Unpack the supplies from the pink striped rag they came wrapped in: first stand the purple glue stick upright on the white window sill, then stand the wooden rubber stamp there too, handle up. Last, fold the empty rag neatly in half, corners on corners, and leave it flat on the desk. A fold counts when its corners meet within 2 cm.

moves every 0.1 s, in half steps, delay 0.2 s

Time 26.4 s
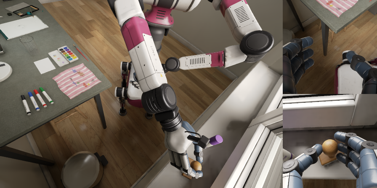C556 R558603260558556440428500430025t500479645i523516646m500521647r477518646e496542363 L515646374424564505507500600060t500540645i523462647m500462647r477462647e624564359

R500504500t500501500m500499500
Rt500499500i500502500m500501500r500501500
R500502500t500497500i500503500m500502500r500503500
R500500500t500496500i500505500m500503500r500505500
Rt500495500i500505500m500504500r500505500
R498494501t500488499i500514500m500511499r500513500
R486478511t500485500i500517501m500514500r500516501
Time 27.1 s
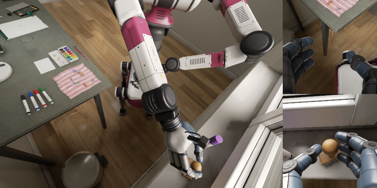C556 R558603260558556441428500430032t500475645i523520646m500525647r477522646e496541363 L515646374424564505507500600060t500540645i523462647m500462647r477462647e624564359

R474462524t500488500m500511500r500513500
R461452534i500508500m500506500
R450452542502504501500
R436464548507514504500i500502500
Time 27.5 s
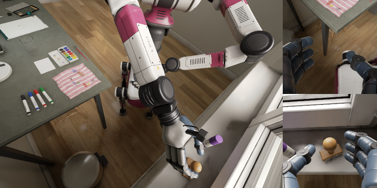C556 R553596264558556440428500431058t500462645i523536647m500537647r477537647e487529363 L515646374424564505507500600060t500540645i523462647m500462647r477462647e624564359

R425480551512524508500
R414492552516530509500
R410502551517532507500
R406506549516532509500
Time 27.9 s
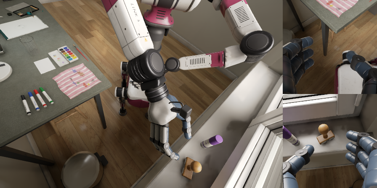C556 R540590273548561437420501440060t500461645i523538647m500538647r477538647e477515366 L515646374424564505507500600060t500540645i523462647m500462647r477462647e624564359

R406506549518532510500
R408504550518532510500
R411504547516530509500
R424504538512526508500
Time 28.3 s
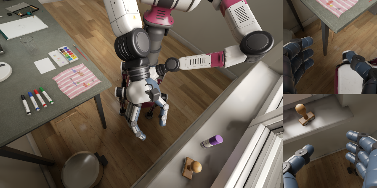C556 R520591285530570435408502461060t500461645i523538647m500538647r477538647e475499374 L515646374424564505507499600060t500540645i523462647m500462647r477462647e624564359

R446504528510520507500
R471504514
hold
hold
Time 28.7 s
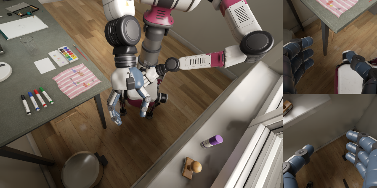C556 R506592292516576437403500476060t500461645i523538647m500538647r477538647e479489380 L515646374424564505507500600060t500540645i523462647m500462647r477462647e624564359

R499500498500502500500
hold
R502500501 L500502500
R500510500e508510502 L500510500e499508498
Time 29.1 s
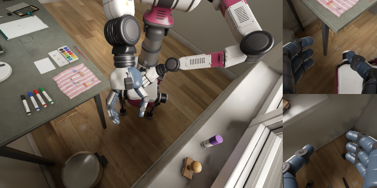C556 R506592292515576437403500477060t500461645i523538647m500538647r477538647e480489380 L515646374424564505507500600060t500540645i523462647m500462647r477462647e624564359

R500528500e508526500 L500526500e493520494
R500546500e504540495 L500542500e492532491
R501554498502500501500e495548490 L500552500e492542493
R500554500e493546489 L500552500e492544491
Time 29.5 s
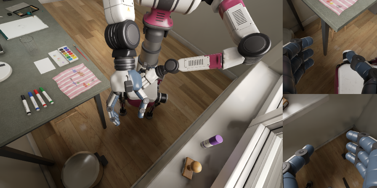C556 R506598292515577437403500477060t500461645i523538647m500538647r477538647e481494380 L515651374424564505507500600060t500540645i523462647m500462647r477462647e623568358

R500544500e498540493 L500544500e495538490
R500536500e499534496 L500536500e495534488
R500530500e498528499 L500530500e494528484
R500514500498500499500e501518504 L500518500e492514483
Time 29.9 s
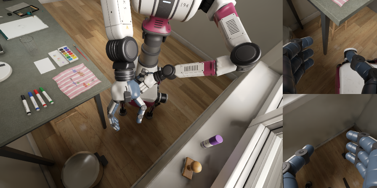C556 R506608292515577438403500477060t500461645i523538647m500538647r477538647e480503378 L515661374424564505507500600060t500540645i523462647m500462647r477462647e622577356

R500500500e503504505 Le495500490
Re501498502
L499500502
hold
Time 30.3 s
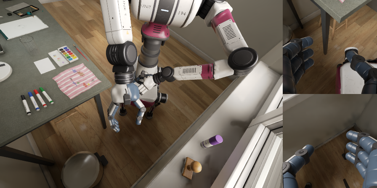C556 R506609292515576437403500478060t500461645i523538647m500538647r477538647e480505379 L515663374424564505507500600060t500540645i523462647m500462647r477462647e621578353

E500483
hold
hold
hold
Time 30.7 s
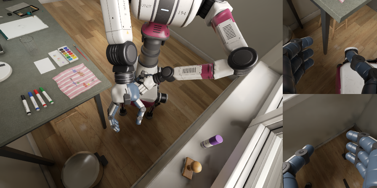C556 R506610292515577437403500477060t500461645i523538647m500538647r477538647e480505379 L515663374424564505507500600060t500540645i523462647m500462647r477462647e620578353

hold
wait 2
Rt500497501i500505501m500502501r500505501
Rt500488503i500519501m500512502r500519501
Rt500477503i500539497m500524502r500539498
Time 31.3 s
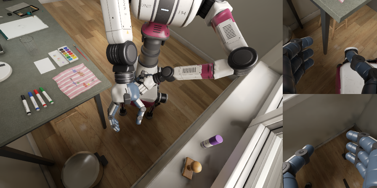C556 R506610292515577437403500477060t500461645i523538647m500538647r477538647e480505379 L515663374424564505507500600060t500540645i523462647m500462647r477462647e620578353

Rt500468499i500547490m500528499r500555484
Rt500476498i500543483m500524497r500539487
Rt500486498i500527485r500521489
Rt500491498i500515489r500511492
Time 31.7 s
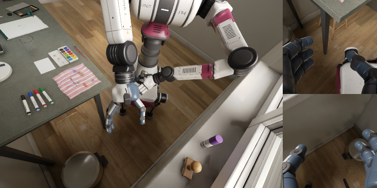C556 R506610292515577437403500477110t500436648i523581643m500564649r477585641e480505379 L515663374424564505507500600060t500540645i523462647m500462647r477462647e620578353

Rr500505496
Rt500497499m500501500r500504497
Rr500504496 Lt500502501i500495501m500498501r500495501
Lt500511503i500481501m500488502r500481501
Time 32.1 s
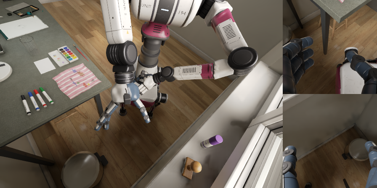C556 R506610292515577437403500477126t500424645i523602630m500573646r477600632e480505379 L515663374424564505507500600060t500540645i523462647m500462647r477462647e620578353

Lt500521503i500461498m500476502r500461498
Rr500504496 Lt500530500i500445484m500470500r500445484
Rr500504496 Lt500527497i500462487m500476497r500462487
Lt500517497i500479489m500486497r500479489
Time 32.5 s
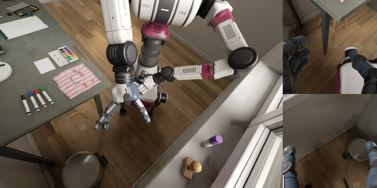C556 R506610292515577437403500477126t500424645i523603629m500574646r477599632e480505379 L515663374424564505507500600081t500550648i523443649m500450649r477443649e620578353

Lt500508497i500488491r500488491
hold
hold
hold
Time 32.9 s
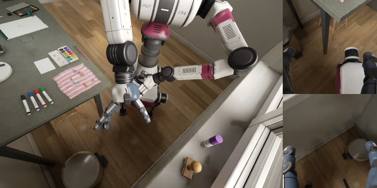C556 R506610292515577437403500477126t500424645i523603629m500574646r477599632e480505379 L515663374424564505507500600126t500574646i523402634m500427647r477402634e620578353

Lt500501500e511512505
Le518520510
R500500500t500502500m500497500r500503497 L500500500499500502500t500497500m500503500
R490504505502502501500t500511500m500489500 L496498501t500488500m500511500e508516507
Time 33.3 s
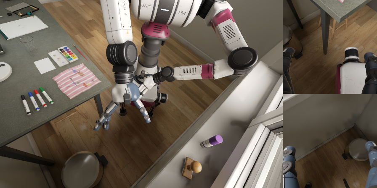C556 R506610292515577437403500477126t500424645i523603629m500574646r477599632e480505379 L515664374424565505507499600126t500576645i523398629m500426646r477398629e622580354

R477510514506508500500t500512500m500488500r500504497 L489498503500498500500t500488500m500512500
R464514523509512498500t500510499m500489500 L484496506500494500500t500489500m500511500
R454518530511516499500t500507499m500489500 L477494508499492502500t500492500m500511500
R446522534513518498500t500506499m500489500 L472494509499492502500t500494500m500511500
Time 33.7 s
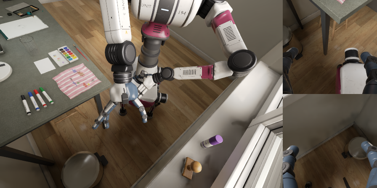C556 R503611294513578439402501481110t500435646i523603629m500563647r477600632e480504379 L513663374423564505506500600110t500565645i523397629m500437647r477397629e622583355

R444524535515520498500t500506500m500489500 L468492509499490502500t500494500m500511500
R442526535515520498500t500507500m500489500 L463492512499488502500t500494500m500511500
R441526537515520500500t500508500m500489500 L461492511499488504500t500493499m500511500
R442524535515520500500t500509500m500489500 L461492511499490504500t500492499m500512500
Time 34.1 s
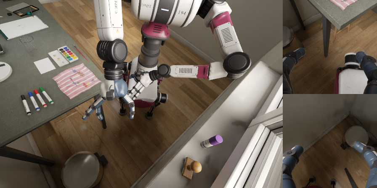C556 R492615301507583444400504493093t500441645i523603629m500551647r477602629e479503380 L508662376423563500500500600092t500558646i523397629m500449647r477397629e620587356

R442524535515520498500t500509500m500488500 L464492510501488502500t500491500m500512500
R442524535515520498500t500509500m500488500 L463492512501488502500t500491500m500512500
R441526537515520498500t500509500m500488500 L461492511499488502500t500491500m500512500e472536510
R441526537515520500500t500509500m500489500 L461492511499488504500t500491500m500511500e469536512
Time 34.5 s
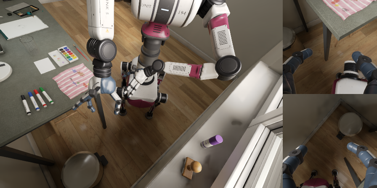C556 R480621309501588453400505508071t500449645i523603629m500538647r477603629e479503381 L500660378422562493491500600070t500550645i523397629m500462647r477397629e614593357

R441526537515520500500t500509500m500494500 L461492511499488504500t500491500m500506500e467532511
R442526535515520498500t500511500m500495500 L461490511499488502500t500489500m500504500e465530513
R444526535515520498500t500512500 L461492513499488502500t500488500e463528512
R444526535515520500500t500512500 L461492511499488504500t500488500m500502500e463526514
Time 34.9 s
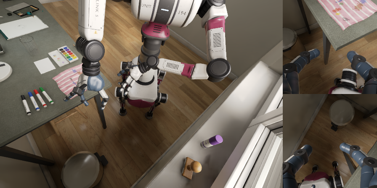C556 R467626317496593463403505524049t500459646i523603629m500525647r477603629e479504380 L491658381421560486483500598048t500541645i523397629m500475647r477397629e607600359

R445530538515520500500t500503499m500496499 L463494512499488504500t500498499m500505499e462526516
R445532538515520498500t500508497i500496503m500486495r500497503 L461496511499488502500t500492497i500502502m500515495r500502502e459528517
R445534538515520498500t500503499i500501500m500500499r500500499 L459498513501488502500t500498500i500500499m500501500r500500499
R447534537515520498500t500508498i500498501m500494498r500499501 L459500511501488502500t500492499i500501501m500506498r500501501
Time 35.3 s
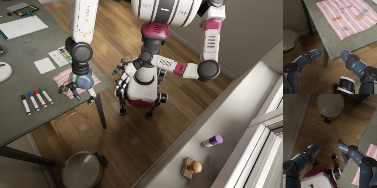C556 R454633327492597475408503540033t500470645i523602629m500521646r477603629e478509376 L482656383422558479473499596033t500530645i523397629m500479646r477397629e597607363

R449534537513518498500t500502501i500502498m500508502r500501499 L462500510499488504500t500498501i500498498m500492502r500498498
R451536540511516497500m500506502r500503497 L462504510499488502500
R451538540509514497500i500502499r500502498 L461508511499488502500
R451540540508514494500r500503498 L461510511498490501500
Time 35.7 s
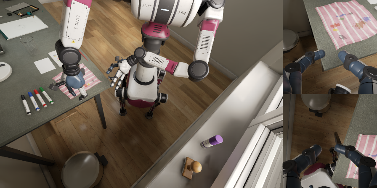C556 R442640335492599486415500553025t500476644i523601630m500519645r477601631e474515372 L473657386423557472465498594025t500524644i523399631m500482645r477399631e587612367

R453542540508514494500r500503497 L462510510499490502500
R455542541508514494500r500502498 L464510508499490502500
R456542541508514494500 L469512507500492500500
R460542538506512495500 L473512507500492500500e472518525
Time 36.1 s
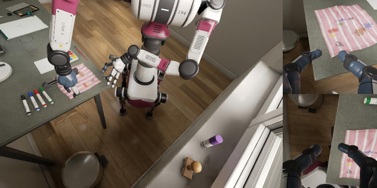C556 R432649344495600493421500561030t500475645i523603629m500523647r477602629e463522370 L465659388425556466458498591029t500525645i523399631m500477646r477399631e578616373

R462540537506512495500 L477510506499494502500e478518525
R471532529506510495500 L482508503498496501500e485516523
R479522521505508497500 L487506502498496499500e490514520
R488514511 Le496512513
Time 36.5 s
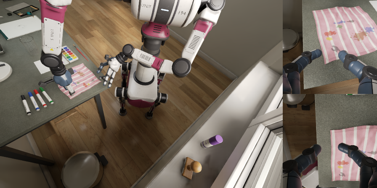C556 R424658353499600498427501569030t500475645i523603629m500523647r477603629e453529369 L459661389426556462453498588030t500525645i523399631m500477646r477399631e573619378

hold
L500500500
hold
R500500500 L500502500
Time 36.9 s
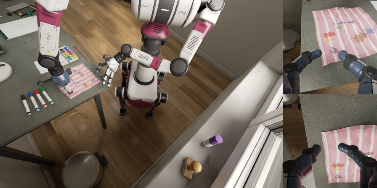C556 R422661355500600500429500570030t500475645i523603629m500523647r477603629e452530369 L458662389427556460452499587030t500525645i523399631m500477646r477399631e573621380

R497518503 L493518502
R493540508 L484540504
R491546508 L480546503
R494540507 L485540502e493520529
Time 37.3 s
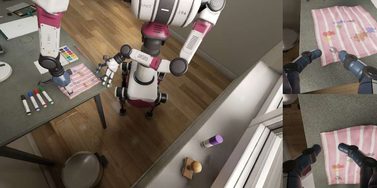C556 R421665356500600500429500570030t500475645i523603629m500523647r477603629e450534369 L457666390427556460452499587030t500525645i523399631m500477646r477399631e571622382

R499530504 L493530502e503526532
R499522502 L498524501e505522524
R498514499 L498514499e504512514
L500506500
